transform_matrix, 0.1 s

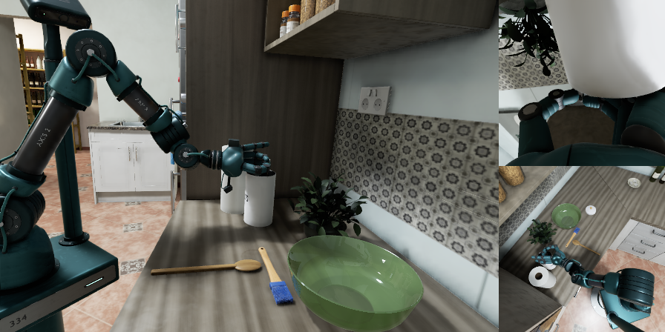R 487 507 207, 77 63 -6, -62 77 16, 5, tips 0 -14 129, 35 82 143, 12 8 131, -12 9 131, -35 91 139. Camera 890 -224 406, -53 81 -24, 83 55 5
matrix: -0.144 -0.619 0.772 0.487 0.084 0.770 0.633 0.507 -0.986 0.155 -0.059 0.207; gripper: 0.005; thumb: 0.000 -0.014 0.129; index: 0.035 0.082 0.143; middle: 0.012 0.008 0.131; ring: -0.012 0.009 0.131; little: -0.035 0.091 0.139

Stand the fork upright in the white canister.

matrix: -0.144 -0.619 0.772 0.487 0.084 0.770 0.633 0.507 -0.986 0.156 -0.059 0.208; thumb: 0.000 -0.015 0.129; middle: 0.012 0.009 0.131; ring: -0.012 0.010 0.131
